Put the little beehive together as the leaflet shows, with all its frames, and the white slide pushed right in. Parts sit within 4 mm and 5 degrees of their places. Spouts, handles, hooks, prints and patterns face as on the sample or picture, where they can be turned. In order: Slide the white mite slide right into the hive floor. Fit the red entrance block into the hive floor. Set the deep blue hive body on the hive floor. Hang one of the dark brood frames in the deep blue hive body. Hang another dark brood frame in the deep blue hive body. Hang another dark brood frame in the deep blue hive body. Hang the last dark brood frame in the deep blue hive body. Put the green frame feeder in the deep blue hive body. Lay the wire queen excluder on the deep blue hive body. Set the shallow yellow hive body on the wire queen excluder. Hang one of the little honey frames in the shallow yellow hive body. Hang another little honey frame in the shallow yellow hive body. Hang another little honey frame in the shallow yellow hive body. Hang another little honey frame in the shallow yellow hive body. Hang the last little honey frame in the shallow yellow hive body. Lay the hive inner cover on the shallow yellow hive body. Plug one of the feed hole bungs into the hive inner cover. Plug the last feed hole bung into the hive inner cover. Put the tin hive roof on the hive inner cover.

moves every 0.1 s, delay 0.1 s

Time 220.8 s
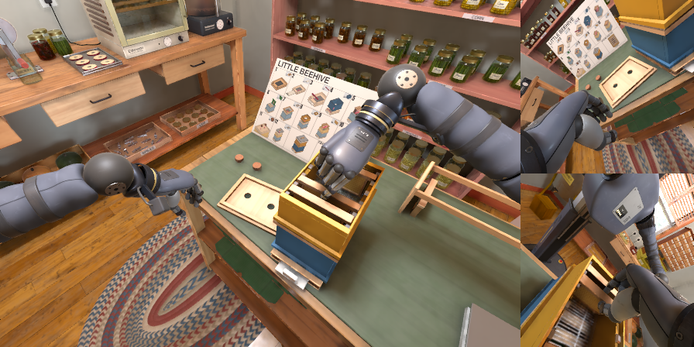C546 R535591326471596501442483420008t516531624i515563625m506545563r490543556l478542551e615570297 L456621336500600500439500421024t515473624i521434625m504434625r488433622l472432609e377571269

hold
R505491498503503497500t500497500i500503500
R513483497506506494500
R528481495506511493500m500500502r500499502l500499501
R542484493503515494500t500498500m500499506r500498504l500499504
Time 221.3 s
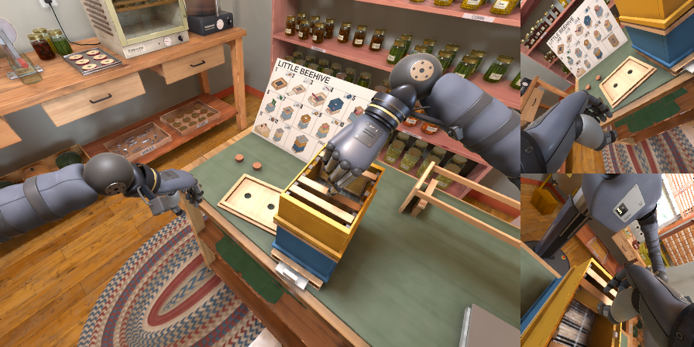C546 R542586325478597510434493425012t515528624i515566625m506545563r490543556l478541551e620566292 L456621336500600500439500421024t515473624i521434625m504434625r488433622l472432609e377571269

R549487493502517494500i500501500r501496505l501497504
R550490493501517494500r500499506l501499505
R549493493501517494500m500498504r500500504
R548496494500516494500m500498504r500501503l500500503
R548501494500516494500r500500502
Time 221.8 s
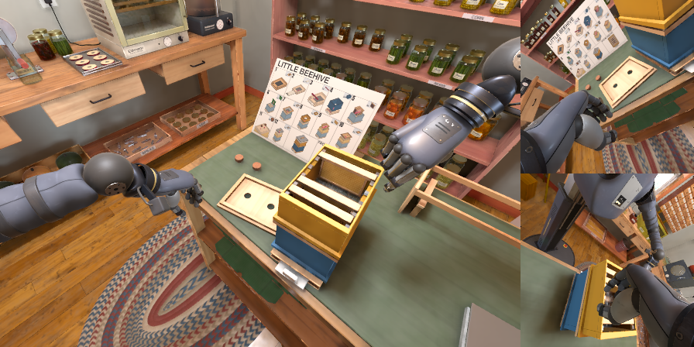C546 R566581322492598517415502448013t515527624i515567625m506542570r490541563l478540557e632559274 L456621336500600500439500421024t515473624i521434625m504434625r488433622l472432609e377571269

R549506494500517493500m500501502r500500502l500500502
R549511494500517493500
R548515494499517494500m500501501r500499501l501500501
R547517495499516494500m500501502
R547517495499516494500e501487472
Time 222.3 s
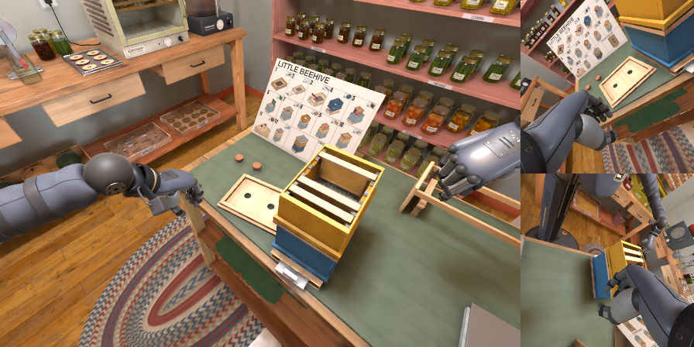C546 R596587319510598515403513480013t515527624i515567625m507543573r490540566l479539560e639547248 L456621337500600500439500421024t515473624i521434625m504434625r488433622l472432609e377571269

R548517495498517494500e500490475
R548517495498517494500e499490480
R548517495498516494500e499493484
R547517496498516494500e499495489
R547517496497516495500e499495493
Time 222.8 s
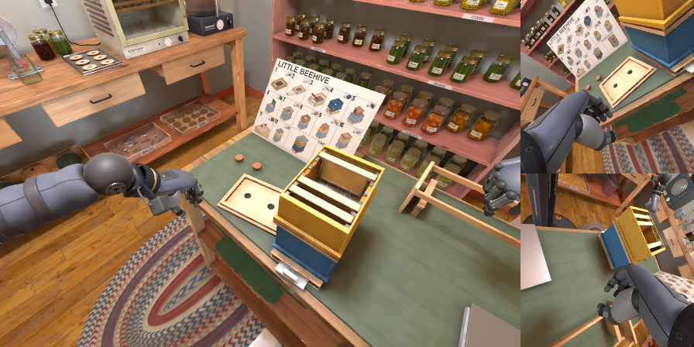C546 R624597317524597506403523510013t515527624i515567625m507543574r490540566l479539560e639543237 L456621337500600500439500421024t515473624i521434625m504434625r488433622l472432609e377571269

R548519495497516495500
R547520495496516495500
R546521496496516495500
R546523497496516495500
R545524497496515496500
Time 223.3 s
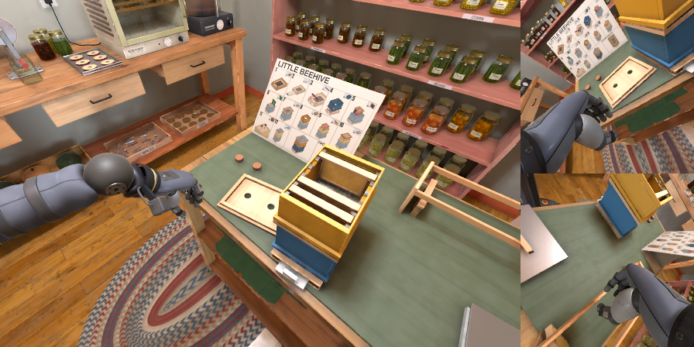C546 R650608314532594490413533537013t515527624i515567625m507543574r490540566l479539560e639542238 L456621336500600500439500421024t515473624i521434625m504434625r488433622l472432609e377571269

R544526496496515496500
R544527496496515496500
R544527496496514497500
R542526497496514497500
R533521498497511497500
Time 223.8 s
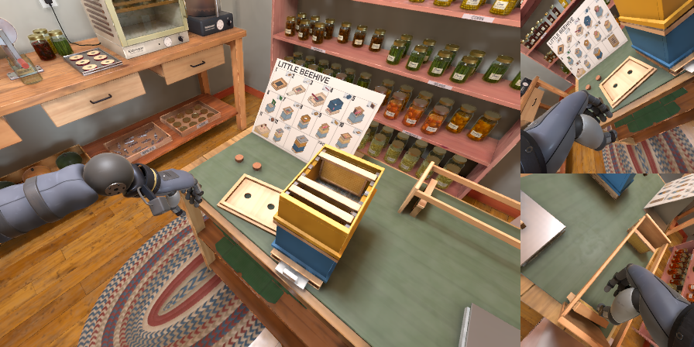C546 R672622311532592475427540555013t515527624i515567625m507543574r490540566l479539560e639547246 L456621337500600500439500421024t515473624i521434625m504434625r488433622l472432609e377571269

R523515499498507498500
R511507499499504499500
hold
hold
hold
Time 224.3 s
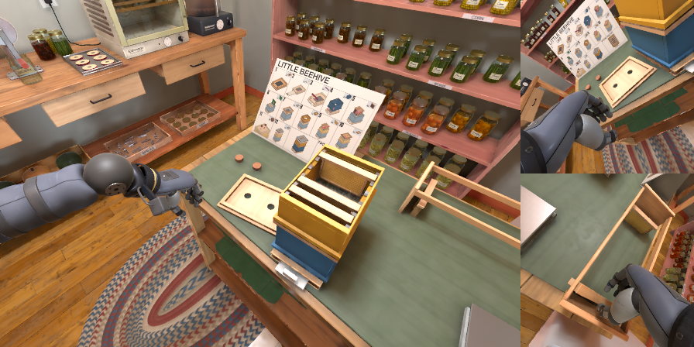C546 R681627311531590469433543561013t515527624i515567625m507543574r490540566l479539560e638553254 L456621336500600500439500421024t515473624i521434625m504434625r488433622l472432609e377571269

hold
R500500501
R500500501
R500500501
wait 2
R502502498
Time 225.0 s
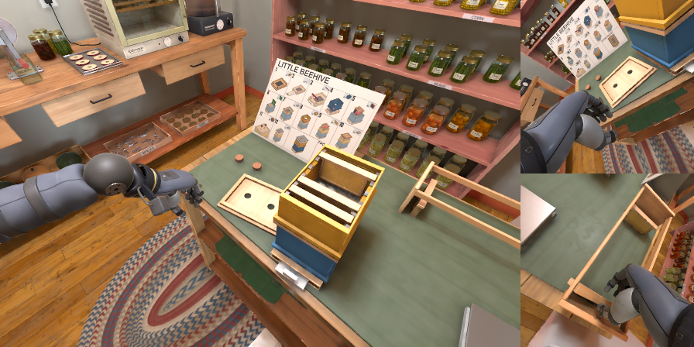C546 R681627311531590469433544561013t515527624i515567625m507543574r490540566l479539560e638553254 L456621336500600500439500421024t515473624i521434625m504434625r488433622l472432609e377571269

R504505496500500499500
R503508496
R502508497
R501507499
R500506500500500501500
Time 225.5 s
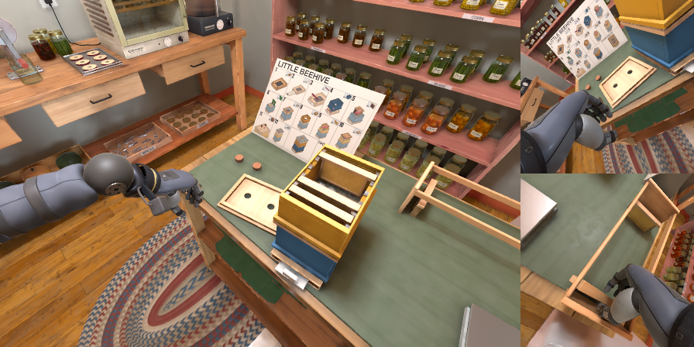C546 R682630309532590469434544561013t515527624i515567625m507543574r490540566l479539560e638554254 L456621336500600500439500421024t515473624i521434625m504434625r488433622l472432609e377571269

R499503501502496504500
R498499501504493507500
R498497502505491509500
R497496503505491509500
R497497503505491509500
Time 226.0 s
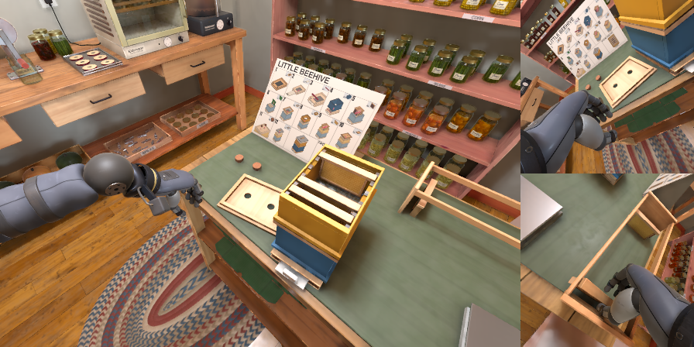C546 R681631311524594478423533555013t515527624i515567625m507543574r490540566l479539560e637557258 L456621337500600500439500421024t515473624i521434625m504434625r488433622l472432609e377571269

R498498502505492508500
R499498501503495505500
hold
hold
hold
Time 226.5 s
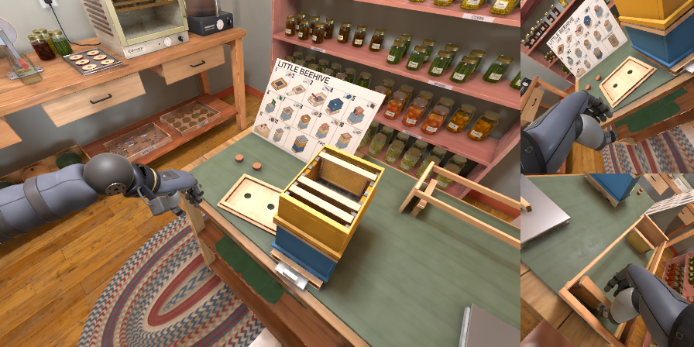C546 R680630312517597485415522549013t515527624i515567625m507543574r490540566l479539560e636560262 L456621336500600500439500421024t515473624i521434625m504434625r488433622l472432609e377571269

hold
R500501499500495501500
R501502498500491502500
R500501499500493502500
hold
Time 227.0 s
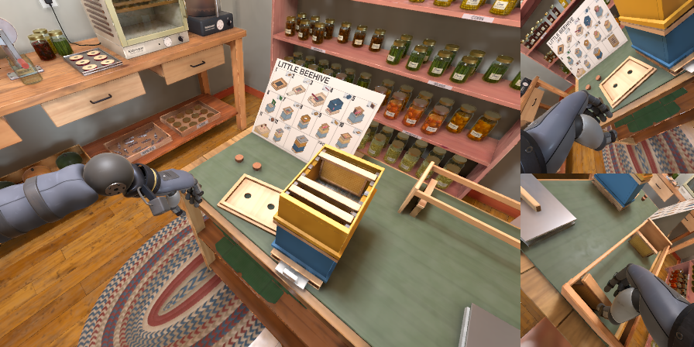C546 R680631311516598487412520542013t515527624i515567625m507543574r490540566l479539560e635562266 L456621336500600500439500421024t515473624i521434625m504434625r488433622l472432609e377571269

R500500499
hold
hold
Rt500502500i500497500
Rt500504500i500495500
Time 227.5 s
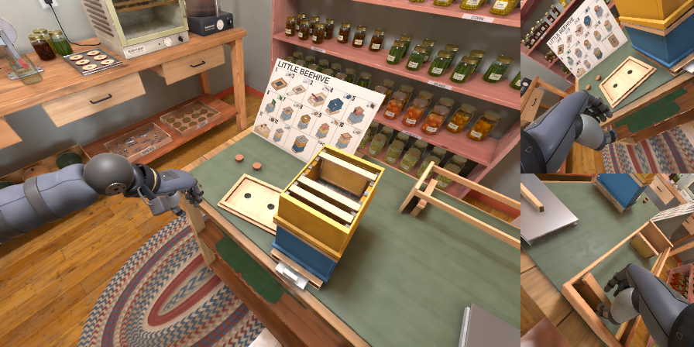C546 R680631311516598487411520541013t515527624i515567626m507543574r490540566l479539560e635563267 L456621336500600500439500421024t515473624i521434625m504434625r488433622l472432609e377571269

Ri500495500
Rt500504500i500495500
Ri500495500
Rt499501500
Rt500503499i501496498m500500499
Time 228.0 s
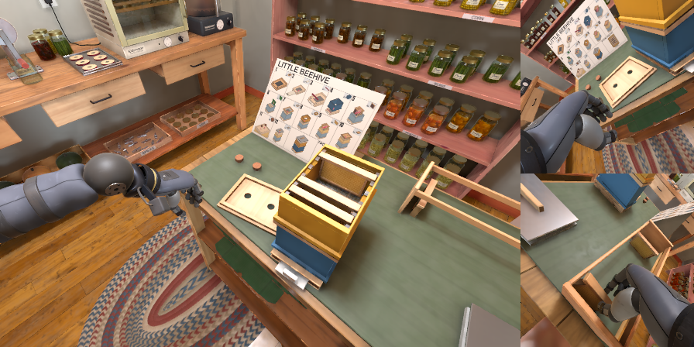C546 R680631311516598487411520541006t515531624i515561626m507543574r490540566l479539560e635563267 L456621336500600500439500421024t515473624i521434625m504434625r488433622l472432609e377571269

Rt500508498i501492497m500500497r500501498l500500498
Rt501512496i502490496r500500497
Rt501511497m500500497r500500497l501500497
Rt501511497m500500497r500500497
Ri501490497m500500497r500500497l501501497
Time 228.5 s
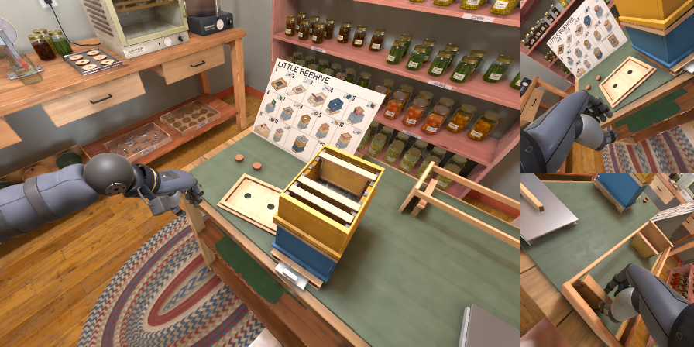C546 R680631311516598487411520541005t515532624i516560625m507544570r490540562l479539557e634563267 L456621336500600500439500421024t515473624i521434625m504434625r488433622l472432609e377571269

Rm500500497r500500497
hold
Rm500500497r500501497l500500498
hold
R500499499m500500497l500500498
hold
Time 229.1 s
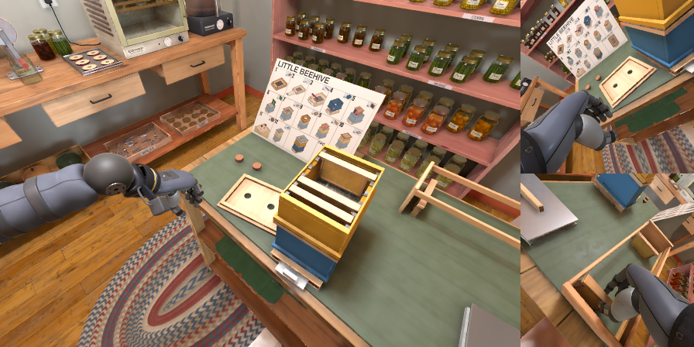C546 R680631311516598487411520541005t515532624i516560625m507544566r490541558l479540553e634563267 L456621336500600500439500421024t515473624i521434625m504434625r488433622l472432609e377571269

Rt502511497m500501498r499501499l500501499
hold
hold
R499496499503502498500m500500499r500501499l500501499
R497491499506504497500
R495488498510506497500
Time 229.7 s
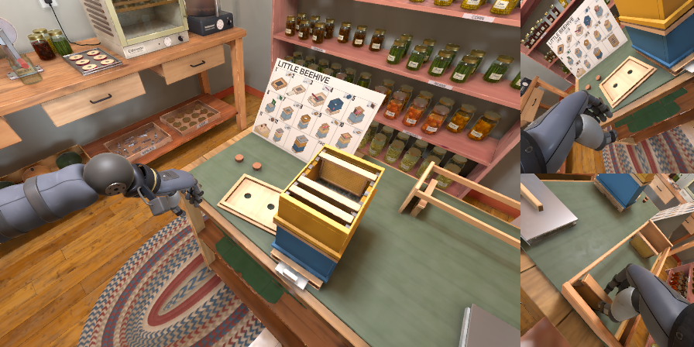C546 R680630311518598489412521543005t515532624i516560625m507545563r490542556l478542551e637558259 L456622336500600500439500421024t515473624i521434625m504434625r488433622l472432609e377571269

R494489500513507496500
R494490500515508496500
R494492500516508497500
R495492500516508497500e499481468
R495492500515507497500e498489468
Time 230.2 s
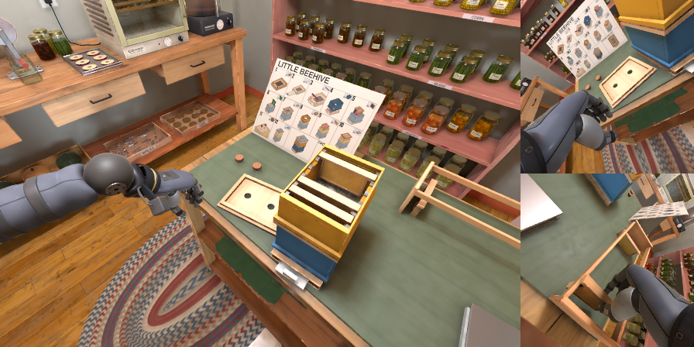C546 R678625312523597508420514558005t515532624i516560625m507545563r490542556l478542551e639544244 L456622336500600500439500421024t515473624i521434625m504434625r488433622l472432609e377571269

R495493499516506497500e497496466
R496493499515506497500e497501468
R498490500509504498500e498504478
R500486501503501500500e498502488
R500478501e499502491
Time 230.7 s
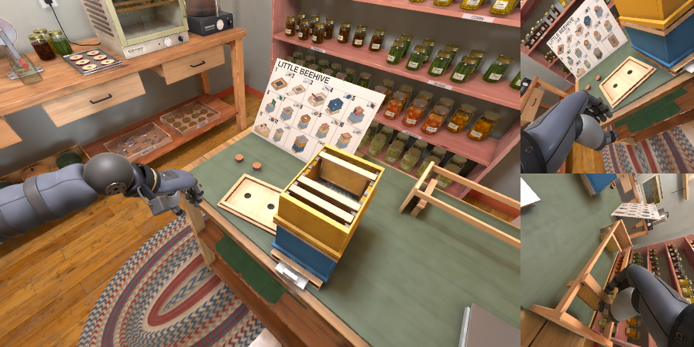C546 R676619313530591530427502569005t516532624i516560625m507545563r490542556l478542551e638542227 L456621337500600500439500421024t515473624i521434625m504434625r488433622l472432609e377571269

R499469501e498502488
R498458500500499500500e497497488
R496449500500498500500e496491490
R489447502500496500500
R480450504500493500500
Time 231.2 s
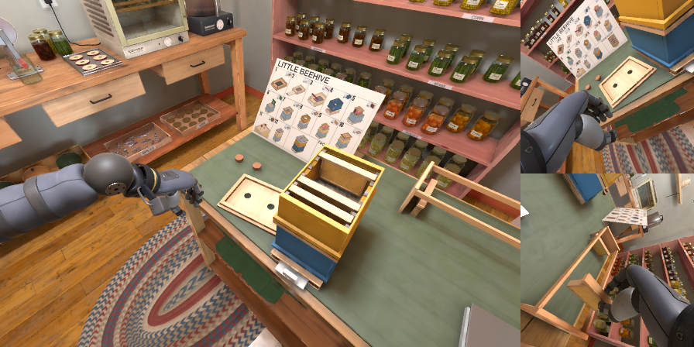C546 R674598313529591531426502567005t516532624i516560625m507545563r490542556l478542551e636539221 L456621337500600500439500421024t515473624i521434625m504434625r488433622l472432609e377571269

R470457506500489500500
R461466508500485500500
R455476509500483500500
R451484510500482501500
R449490511500481501500e502500507
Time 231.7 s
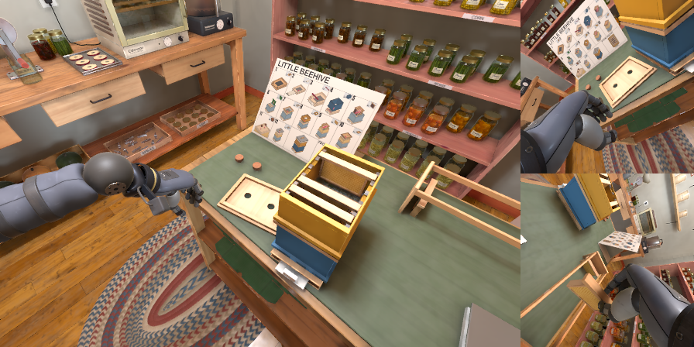C546 R654579317521590537411502546005t516532624i516560625m507545563r490542556l478542551e635537220 L456621337500600500439500421024t515473624i521434625m504434625r488433622l472432609e377571269

R449493511500481500500e502499508
R449494510500481500500
R449493510500480501500
R450493511500480501500
R450494511500481501500
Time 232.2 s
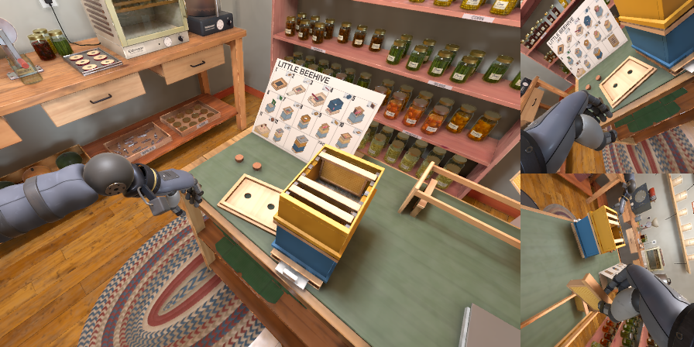C546 R628575322508591542401502515005t516532624i516560625m507545563r490542556l478542551e637538225 L456621337500600500439500421024t515473624i521434625m504434625r488433622l472432609e377571269

R450494511500481501500
R449494511500481500500
R449493511500481500500
R450493511500481501500
R450493511500481501500
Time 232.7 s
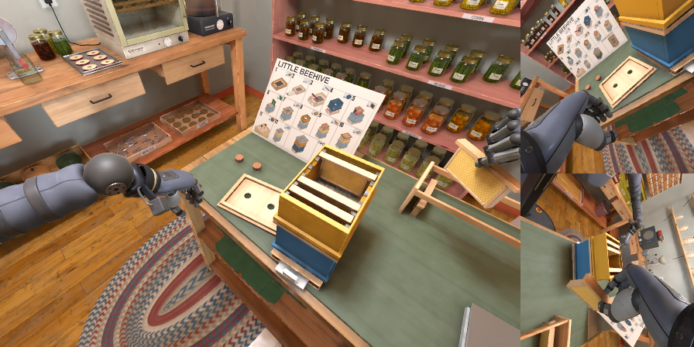C546 R600572328493591542402502478005t516532624i516560625m507545563r490542556l478542551e639545242 L456621336500600500439500421024t515473624i521434625m504434625r488433622l472432609e377571269

R449494511501481501500
R449494512501481501500
R449493512500481500500
R449493512500481500500
R449496511500482500500
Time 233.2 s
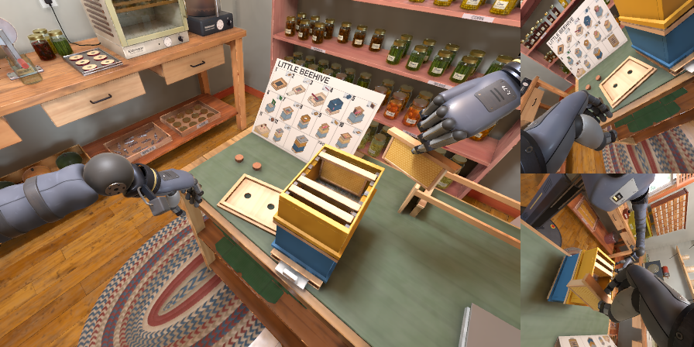C546 R568568334476590535419501442005t516532624i516560625m507545563r490542556l478542551e630559278 L456621336500600500439500421024t515473624i521434625m504434625r488433622l472432609e377571269

R451506510500482500500e472509546
R456517510500483501500
R468531507500488501500
R482541504500494500500
R493538501500497500500
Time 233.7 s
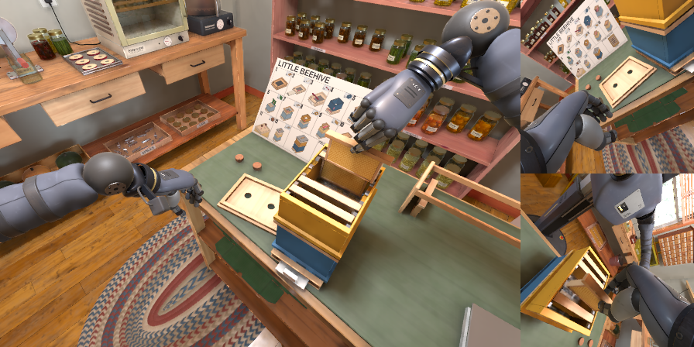C546 R546577339467590527438501421005t516532624i516560625m507545563r490542556l478542551e619566294 L456621336500600500439500421024t515473624i521434625m504434625r488433622l472432609e377571269

R499528499
R501514499
R500504500
R500500500
hold
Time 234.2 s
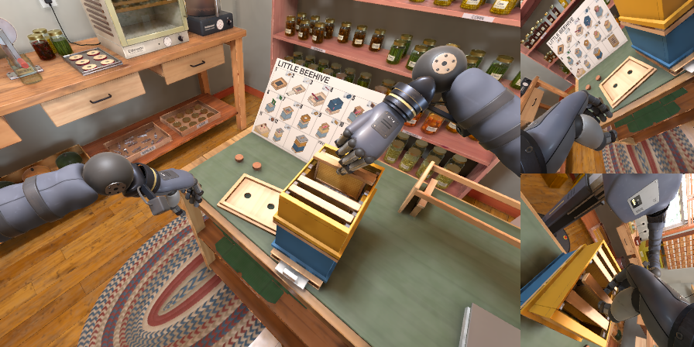C546 R545587339466590526440501420005t516532624i516560625m507545563r490542556l478542551e619569292 L456621336500600500439500421024t515473624i521434625m504434625r488433622l472432609e377571269

hold
R500503500502500501500
R499506500503500501500
R500505499
R502502499
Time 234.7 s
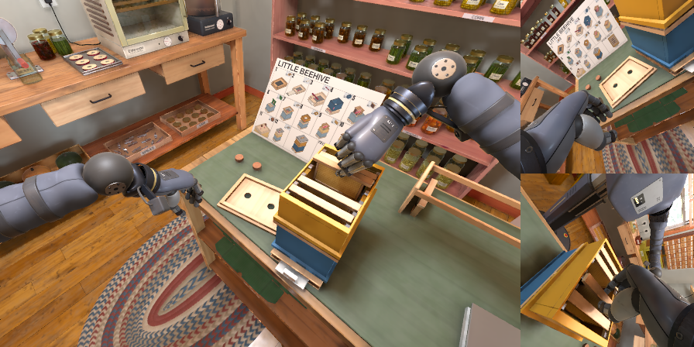C546 R544589339466589529440502420005t516532624i516560625m507545563r490542556l478542551e620570291 L456621336500600500439500421024t515473624i521434625m504434625r488433622l472432609e377571269

R501503499499500499500
R500505500498500498500
R499506501
R499506501
hold
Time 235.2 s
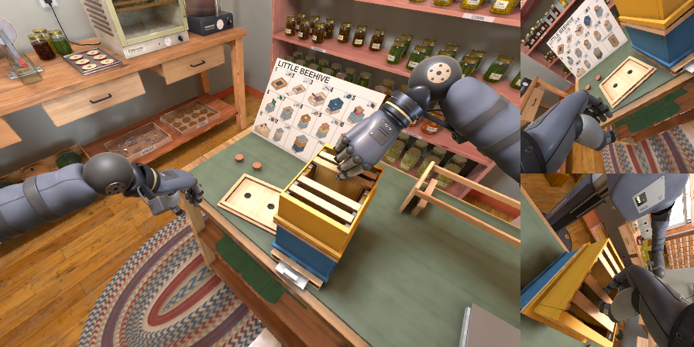C546 R545591339467590527440502420005t516532624i516560625m507545563r490542556l478542551e620570291 L456621336500600500439500421024t515473624i521434625m504434625r488433622l472432609e377571269

hold
hold
R500500499503502497500t501505499i501495499
R499499499506503495500t499500500i500499500
R499499499505502497500t500498500i500501500
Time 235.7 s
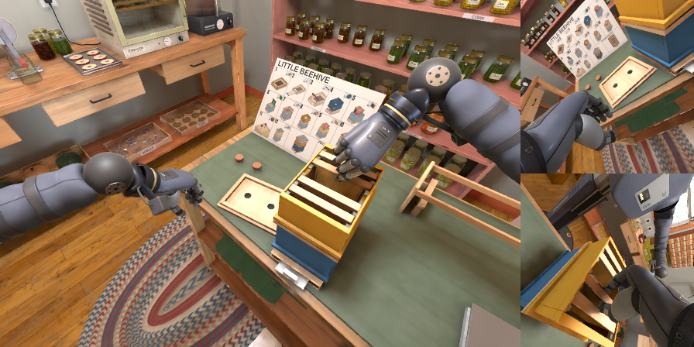C546 R545592339470590531439506421006t515532624i516561626m507545563r490542556l478542551e620570291 L456621336500600500439500421024t515473624i521434625m504434625r488433622l472432609e377571269

Ri500501500
hold
hold
R501489500497498502500
R501479501494497504500
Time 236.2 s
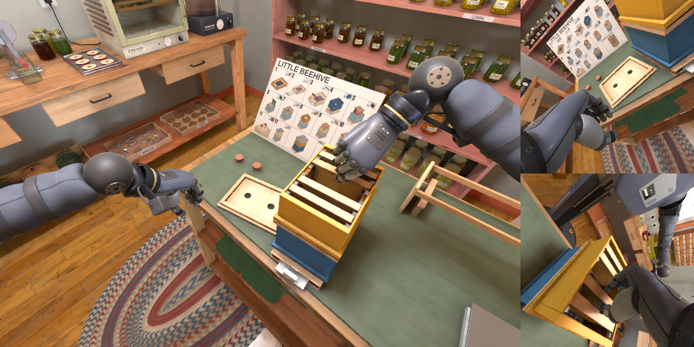C546 R545590339471590532439508421008t515530624i516562626m507545563r490542556l478542551e620569291 L456621336500600500439500421024t515473624i521434625m504434625r488433622l472432609e377571269

R500476501495498503500i499501499m500500502r500499501l500499501e495493508
R500479500498499501500r500497503l500500503e497491506
R500487500i500502500m500499507r500499506l500499504
Rm499499504r500499505l501497504
R500499500m499498505l501498505
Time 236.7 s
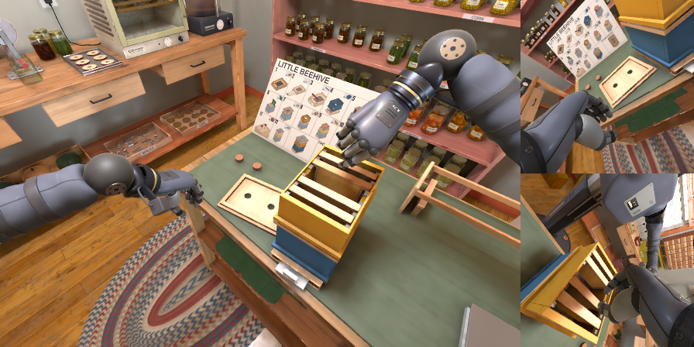C546 R545582339468591527440503420008t515530624i515564625m507544567r490540561l478541554e619567294 L456622336500600500439500421024t515473624i521434625m504434625r488433622l472432609e377571269

Rm500499504r500500502
Rr500500502
Rm500500502r500500502l500500502e496510502
Rm500501502r500500502e492518504
Rr500500502e489521505
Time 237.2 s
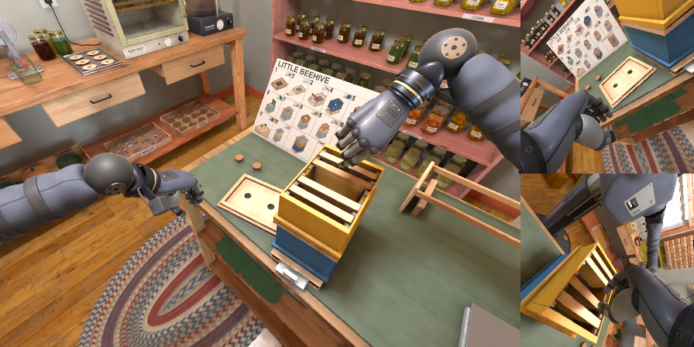C546 R545581339467591527440503420008t515530624i516564625m507542572r490540564l478539559e618568294 L456621337500600500439500421024t515473624i521434625m504434625r488433622l472432609e377571269

Re488521505
Rm499501501e486522506
Re484522507
Rm500500501e484520506
hold
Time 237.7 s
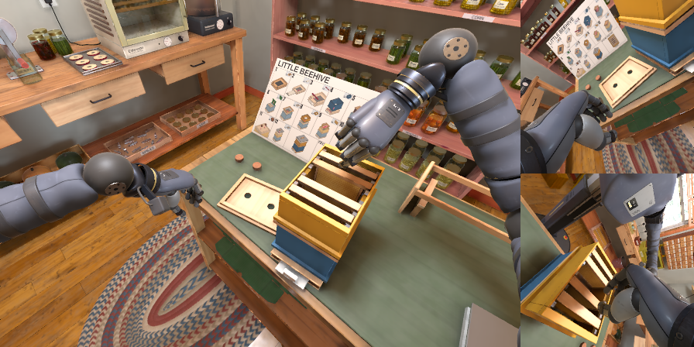C546 R545581339467590527440502420009t515530624i516564625m506544574r490540566l478539560e609582298 L456621336500600500439500421024t515473624i521434625m504434625r488433622l472432609e377571269

hold
hold
R507498501499504501500t500496501i500503500e508495495
R515497504497508501500e518488488
R523497505496513501500t500497500e525482482
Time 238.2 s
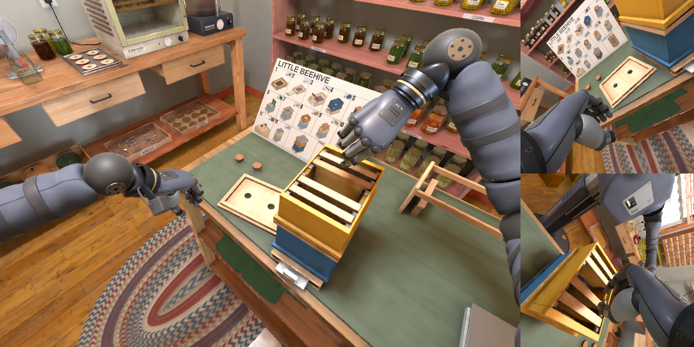C546 R547581339468591527437501423011t515528624i516566625m506543575r490540566l478539560e610582297 L456621336500600500439500421024t515473624i521434625m504434625r488433622l472432609e377571269

R528497506496516502500e526484478
R530498507495517503500e522490478
R530500508495517503500e518493479
R530503508495517503500
R530506507496517504500
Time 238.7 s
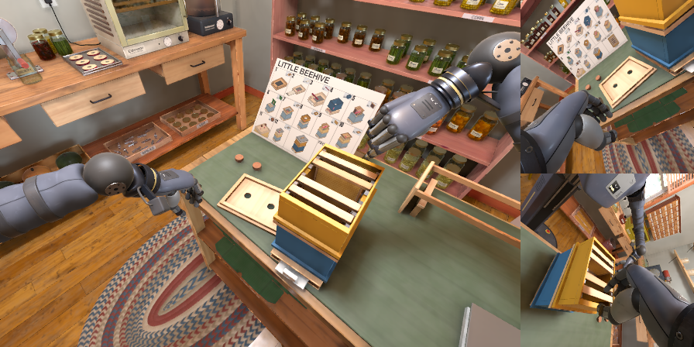C546 R562580343473592528417492445014t515526624i516567625m506543575r490540566l478539560e622575286 L456621336500600500439500421024t515473624i521434625m504434625r488433622l472432609e377571269

R530509507496517504500
R530511507496517504500
R530514507497517504500e512498475
R530517507497517505500e512496474
R530518507497517505500
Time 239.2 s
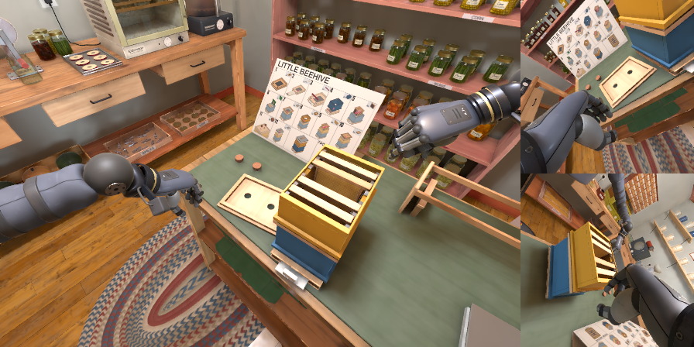C546 R579587348474592530405481476014t515526624i516567625m506543575r490540566l478539560e630573273 L456621336500600500439500421024t515473624i521434625m504434625r488433622l472432609e377571269

R531519507498517505500
R531519507498517505500
R530519507498517505500
R530519508499517505500
R530519507499517505500e505491484
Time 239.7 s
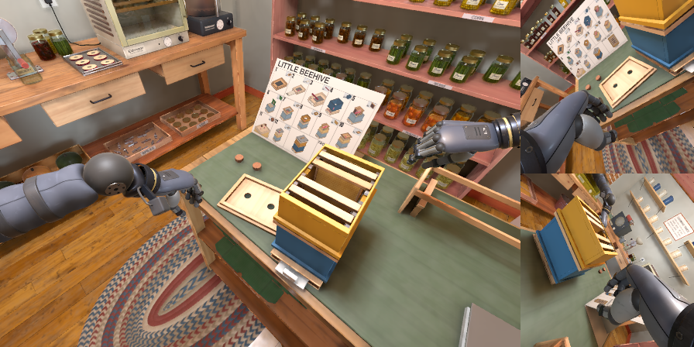C546 R596597352475591534405471509014t515526624i516567625m506543575r490540566l478539560e636567261 L456621336500600500439500421024t515473624i521434625m504434625r488433622l472432609e377571269

R529520507500517505500e502504486
R529520507500517506500e499516487
R530521506500517506500e498519488
R531522506501517505500e498517489
R530525507501517505500e496520491
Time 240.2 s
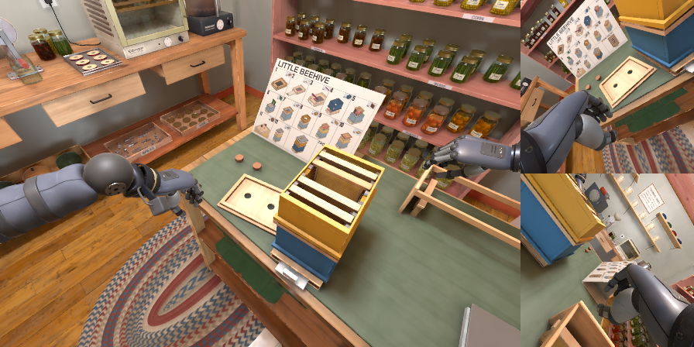C546 R614609357478588542418460541014t515526624i516567625m506543575r490540566l478539560e636572252 L456621336500600500439500421024t515473624i521434625m504434625r488433622l472432609e377571269

R529529507501517505500e494523493
R525537506502515504500e492526495
R520542504502512503500
R512537503501507502500
R504527502
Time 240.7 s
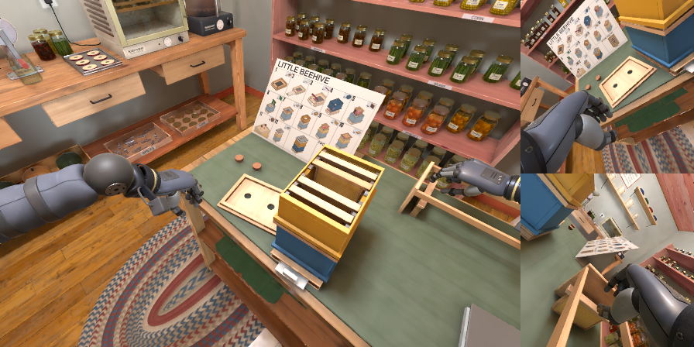C546 R626627360482586549433453558014t515526624i516567625m506543575r490540566l478539560e633584250 L456622336500600500439500421024t515473624i521434625m504434625r488433622l472432609e377571269

R500514500
hold
hold
R500499500
R500500501
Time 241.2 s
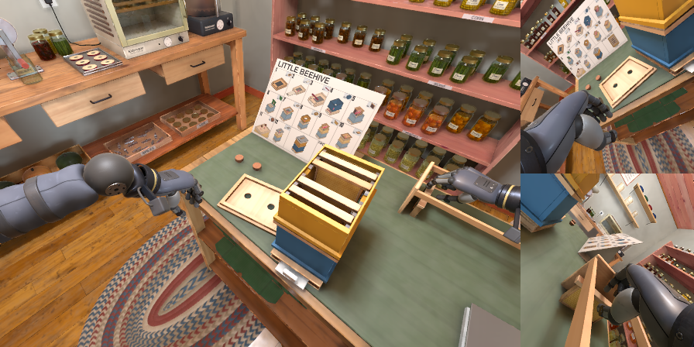C546 R627632360482585549433453558014t515526624i516567625m506543575r490540566l478539560e630589251 L456622337500600500439500421024t515473624i521434625m504434625r488433622l472432609e377571269

R498502502
R495505504
R495507504
R497508502500501500500
R499507501
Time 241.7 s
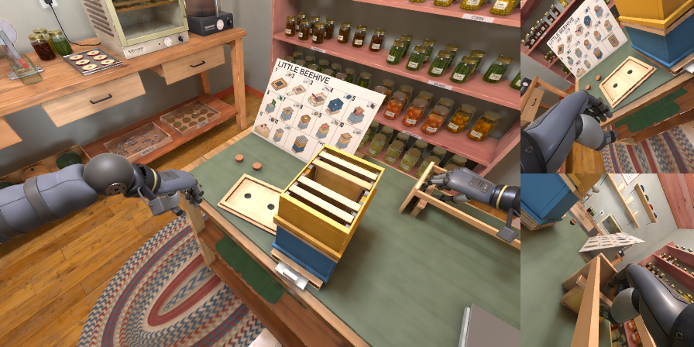C546 R625635361483585549433453558014t515526624i516567625m506543575r490540566l478539560e630590252 L456622336500600500439500421024t515473624i521434625m504434625r488433622l472432609e377571269

R500505500499500500500
R501501499497500497500
R502498498494500493500
R502497498492500491500e512474502
R501496498491500491500
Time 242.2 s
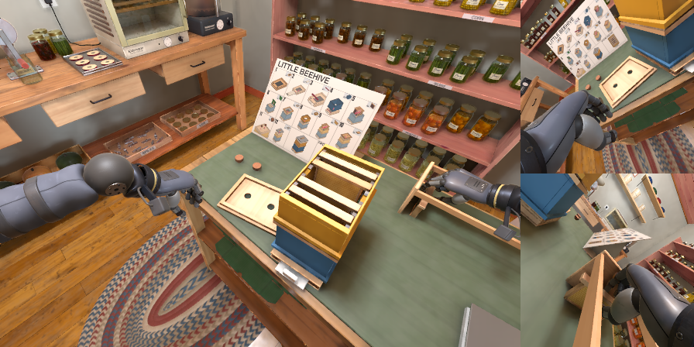C546 R626636361490590542430464562014t515526624i516567625m506543575r490540566l478539560e632585253 L456622336500600500439500421024t515473624i521434625m504434625r488433622l472432609e377571269

R501496498491500491500
R502497498492500492500
R502498499495500495500
hold
hold
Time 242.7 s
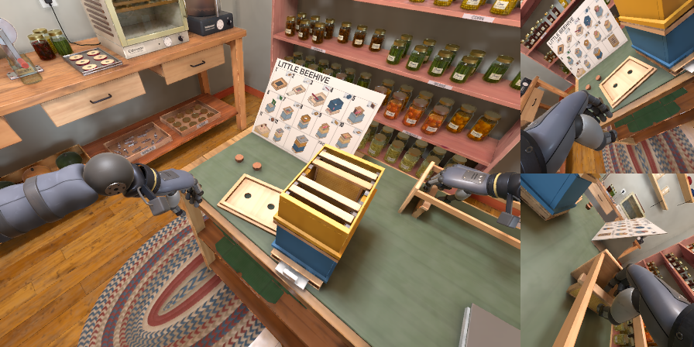C546 R627635360501595531427479565014t515526624i516567625m506543575r490540566l478539560e635576255 L456621336500600500439500421024t515473624i521434625m504434625r488433622l472432609e377571269

hold
hold
hold
hold
hold
